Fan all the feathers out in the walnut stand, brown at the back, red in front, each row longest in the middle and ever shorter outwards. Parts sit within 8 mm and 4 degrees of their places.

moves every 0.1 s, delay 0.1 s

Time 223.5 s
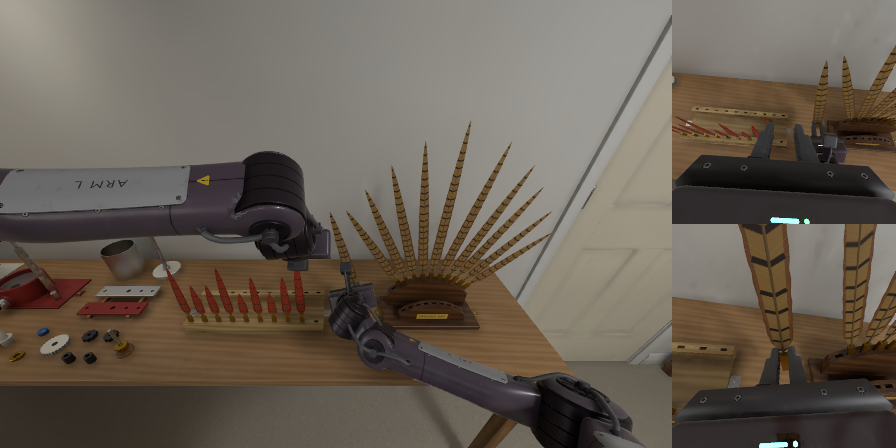C532 R515636378515548586596472499011e582605283 L481587355501571571600500498028e410525288 E500531

R516497499499501490500 L451499480e454511468
R516497500499500490500 L450499480e455518466
R516497500500500490500 L451499479e456522462
R517497500500500490500 L452498478500500500540e460527459
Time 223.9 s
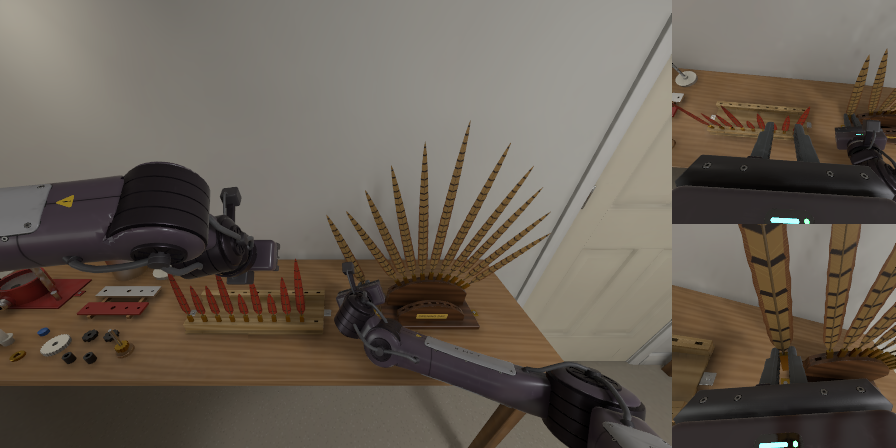C532 R522634379523546586590457499011e586601285 L459586347501571571600500498028e390528273 E500531

R518496500500500490500 L452498476500499500540e464531455
R516496500500500490500 L453499475500499500540
R515497500500501491500 L454499475500500500540
R513497501500501492500 L454499474500500501540
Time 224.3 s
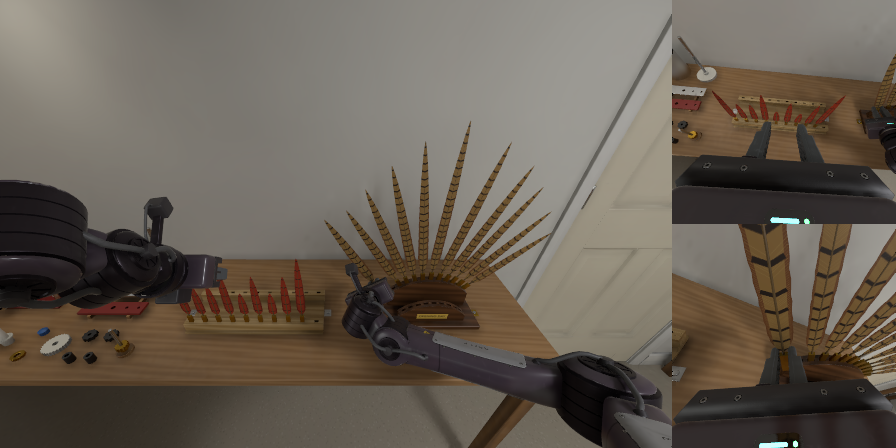C532 R529633379530542586583444499011e589596287 L438586337502571571600499498043e373542253 E500531

R510499503500500494500 L454500472500499501540
R508499507500500496500 L456499473500499500530
R506500510 L460499475e501537456
R504501512 L462499476e506525458
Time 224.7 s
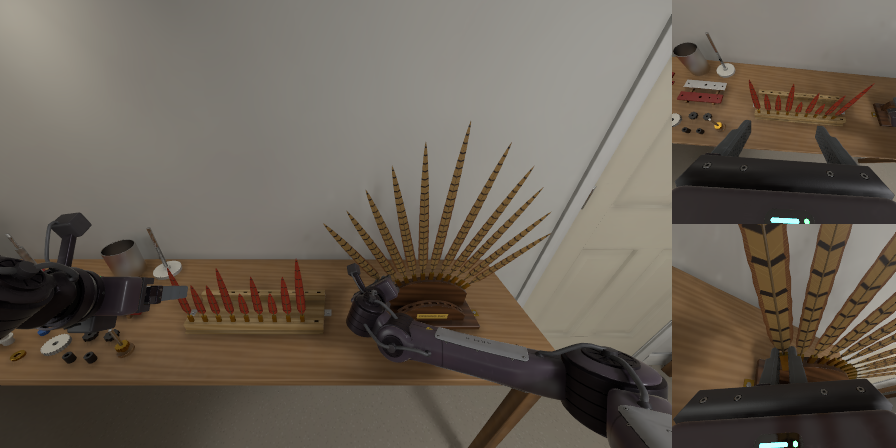C532 R534633381534539585577436498011e590593288 L418586326501570571600500499099e367564231 E500531

R505504511 L461500475e509520455
R505505508 L461500475e512515455
R506505504 L469499480e511506465
R507505502 L481498487e507500479
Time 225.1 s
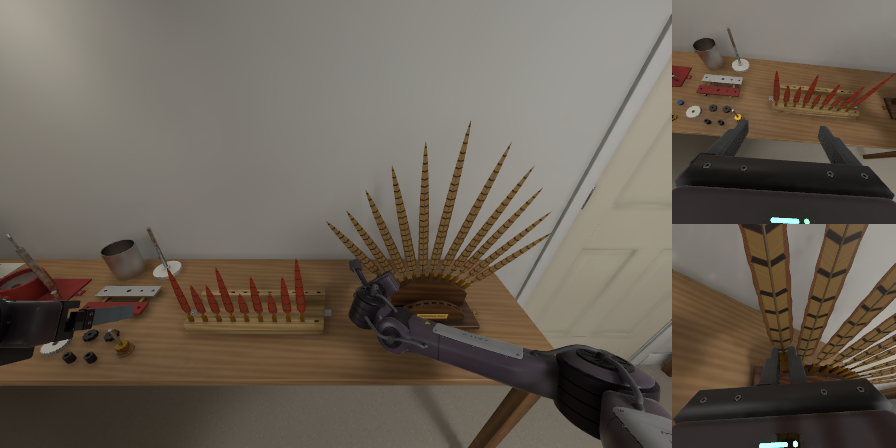C532 R536634386534539585577436499011e588595288 L400586316501571571600499499100e371574211 E500531

R505504500 L492499494e503498492
R503502499 Le501498497
Re498502499 L501499500
hold
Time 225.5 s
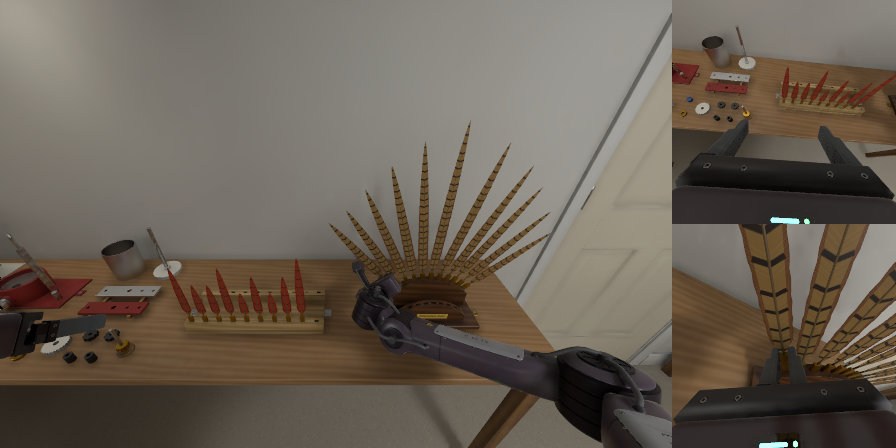C532 R537637387534539585577436498011e589595288 L394586313501571571600500499100e373575205 E500531

hold
hold
hold
L502499499
R502499500 L503498499
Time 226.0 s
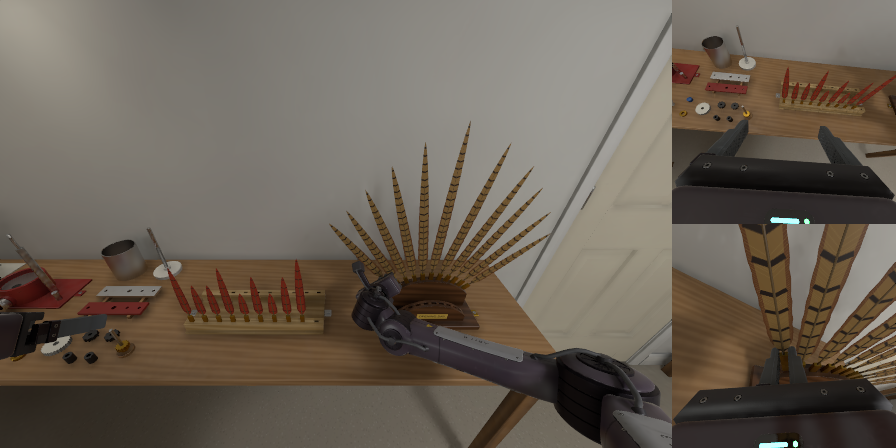C532 R537636387534539585577436499011e589596287 L395586313501571571600500499100e373575205 E500531

hold
L502499499
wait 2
R501500498
R502501498
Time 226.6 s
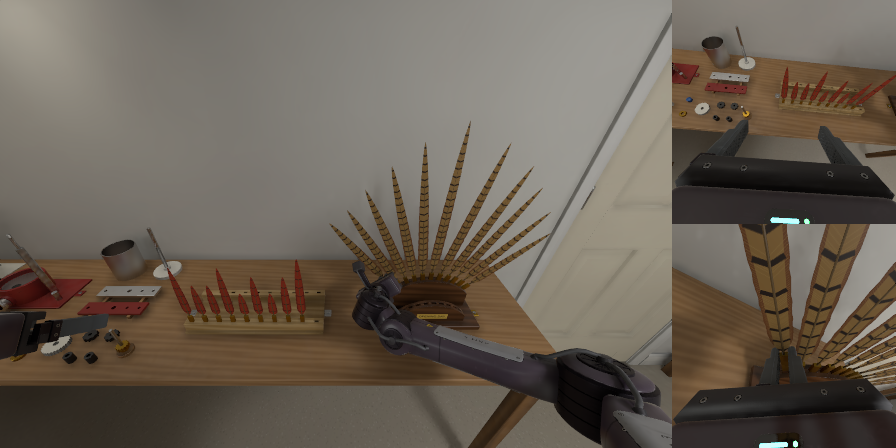C532 R537636387534539585577436499011e589596287 L395586313501571571600500499100e373574205 E500531

R503502498
R504503499
R504505499
R505505499
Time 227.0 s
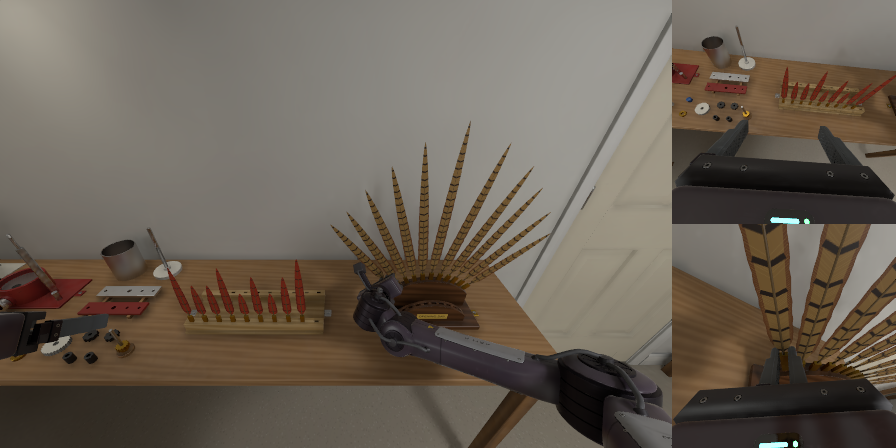C532 R538638387534539585577436498011e589596287 L395586313501571571600500499100e373574205 E500531

hold
hold
hold
hold
R504503499
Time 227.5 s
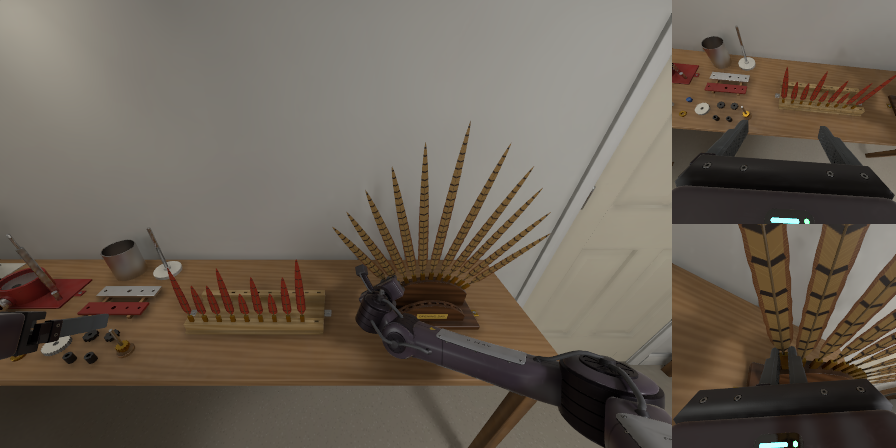C532 R539639387534539585577436498011e590596287 L395586313501571571600500499100e373574205 E500531

R507506499
R508507499
R506507499
R505505499
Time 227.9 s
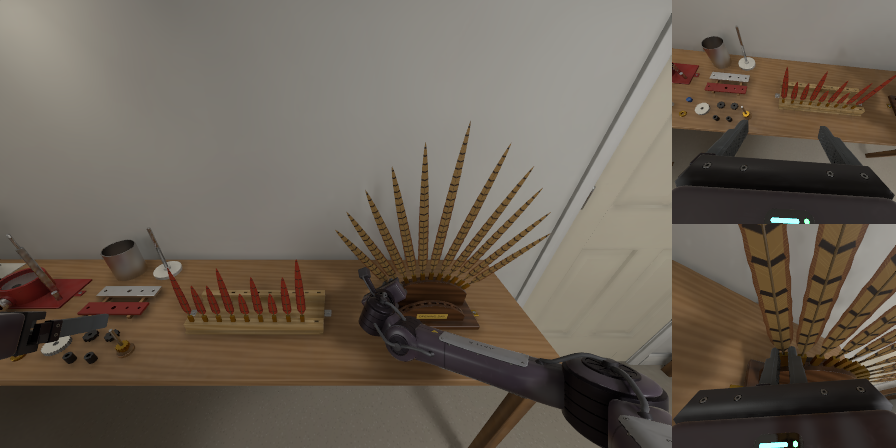C532 R542642387534539585577436499011e590596286 L395586313501571571600500499100e373574205 E500531

R503503499500500500510
R502502499500500500504
hold
hold
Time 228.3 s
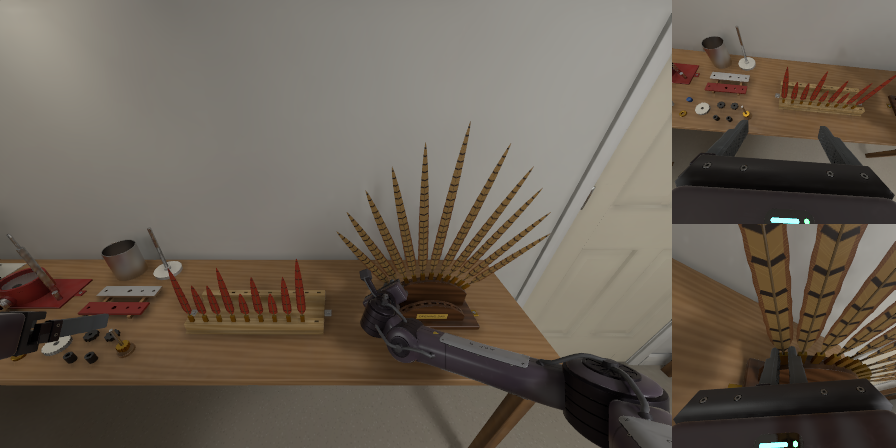C532 R542642387534539586577436498011e591596286 L395586313501571571600500499100e373574205 E500531

hold
hold
R500498497
R500497492
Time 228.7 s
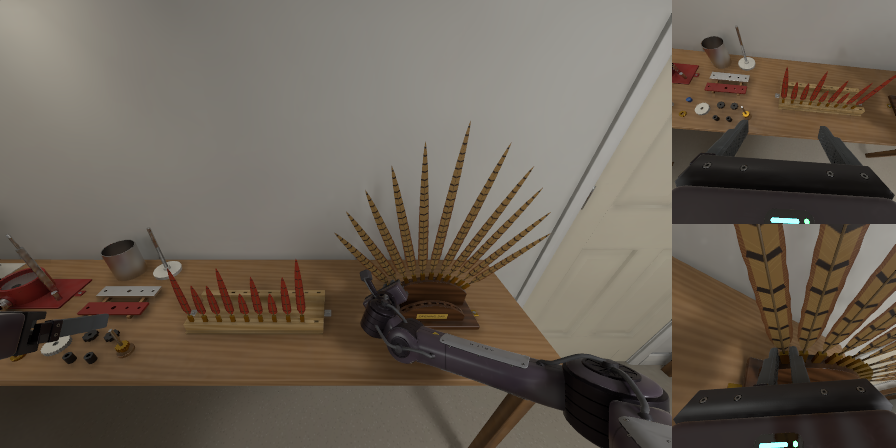C532 R542643387534539585577436499015e590597286 L395586313501571571600500499100e373574205 E500531

R498496485
R495496476500500501500
R490496469500500504511
R483499467500500509500
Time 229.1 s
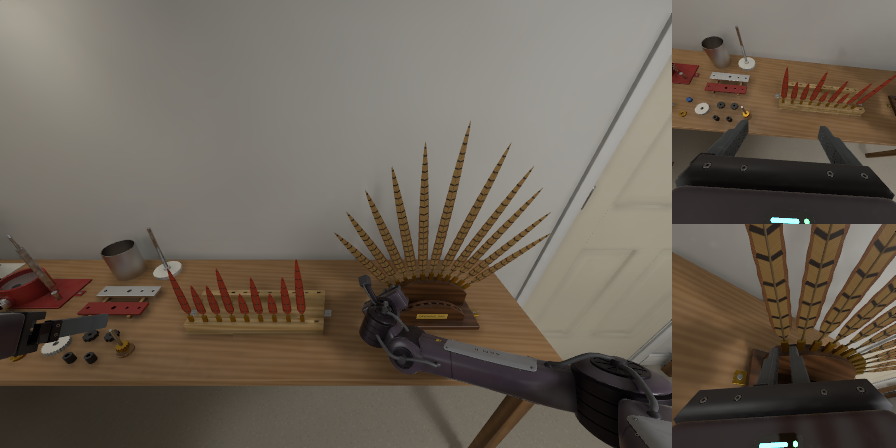C532 R540642379534540585578437499015e593595285 L395586313501571571600500499100e373574205 E500531

R475503467501500513500
R471506467501500515500
R469506467500500517500
R469506467500500517500e492507501
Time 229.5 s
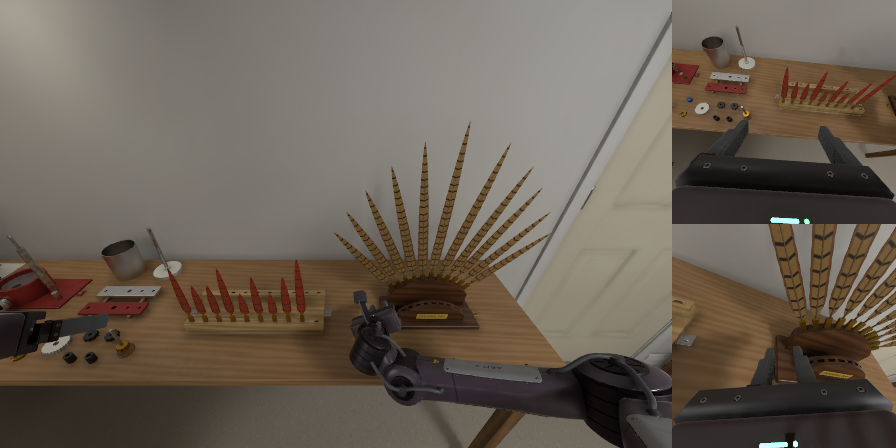C532 R529643365525545586589454498026e594594285 L395586313501571571600500499100e373574205 E500531

R470506467501500517500e489505504
R469505467501500517500e487500507
R469505467500500517500e485498510
R470505468500500516500e482496511
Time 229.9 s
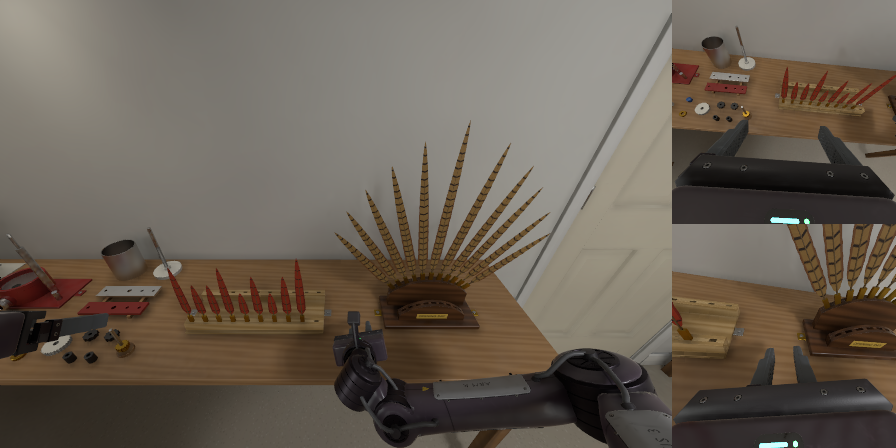C532 R515646351512549586598478498026e589594288 L395586313501571571600500499100e373574206 E500531

R472505470500500515500e479495513
R480503477500500512500e482496510
R488502485500500507500
R495500492500500503500
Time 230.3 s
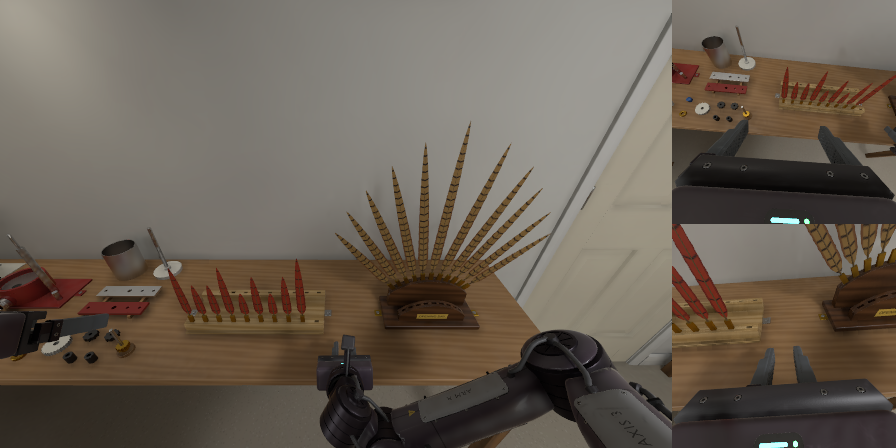C532 R504648340502550587600498498026e581592293 L395586313501571571600500499100e373574205 E500531

R499500497
hold
hold
hold
B501505500
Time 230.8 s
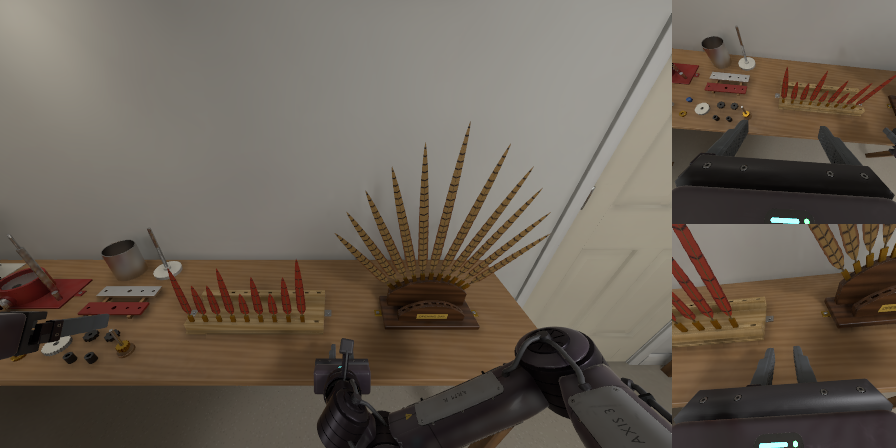C532 R503648339502550586600500498026e579591294 L395586313501571571600500499100e373574205 E500531

B503515500
B505526500
B507536500
B509544500
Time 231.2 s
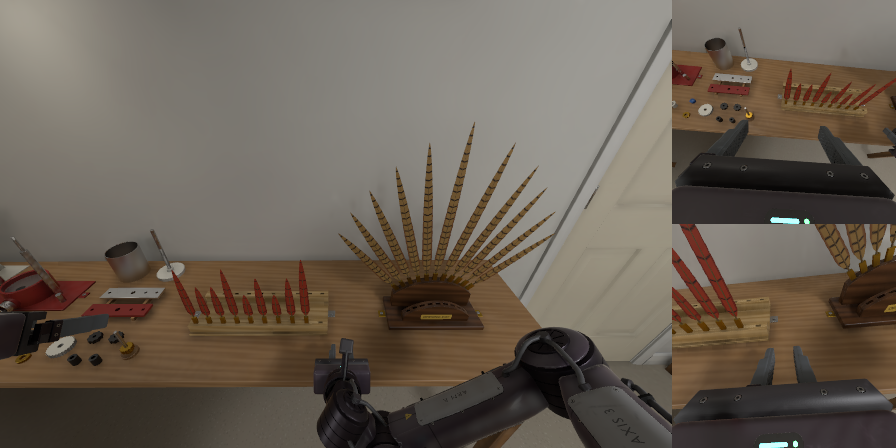C532 R502648339501550587600500498026e578592294 L395586313501571571600500499100e371574206 E500531

B511550500
B511553500
B511555500
B512556500
